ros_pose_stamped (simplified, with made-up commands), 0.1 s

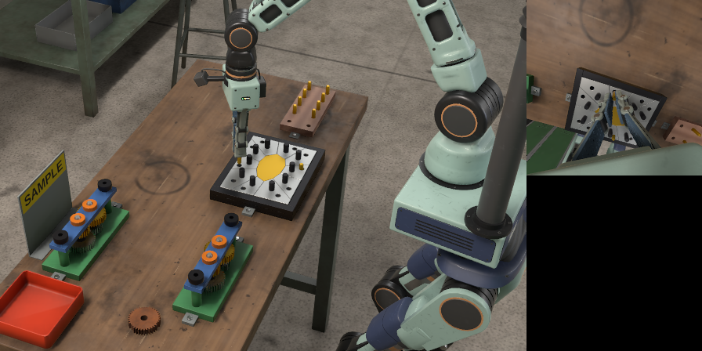R 469 131 81, 0 1 -100, 68 -73 -1, 9. Base. Camera -248 1374 1126, 37 -70 -62, -87 -49 3
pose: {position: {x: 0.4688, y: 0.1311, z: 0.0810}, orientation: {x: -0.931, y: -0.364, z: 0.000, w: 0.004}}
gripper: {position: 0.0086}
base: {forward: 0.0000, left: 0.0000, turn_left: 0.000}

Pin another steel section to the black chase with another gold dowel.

pose: {position: {x: 0.4688, y: 0.1311, z: 0.0740}, orientation: {x: -0.931, y: -0.364, z: 0.000, w: 0.004}}
gripper: {position: 0.0000}
base: {forward: -0.0002, left: 0.0002, turn_left: 0.000}
